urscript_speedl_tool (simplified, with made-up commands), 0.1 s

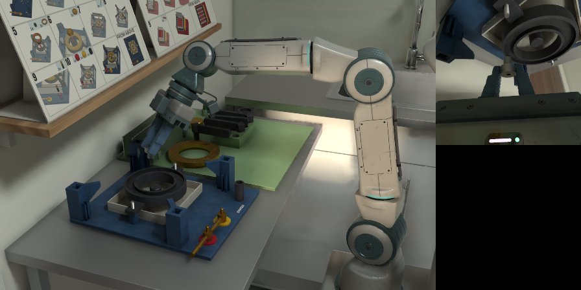R -155 503 1038, -52 80 -29, 50 2 -86, 24. Base. Camera 623, 0 43 90, 100 1 0

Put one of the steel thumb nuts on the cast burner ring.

speedl(in_tool([-0.125, 0.175, 0.112, -0.34, 0.05, -0.46]), a=5)
rq_move(254)
set_base([0.000, 0.000, 0.00])
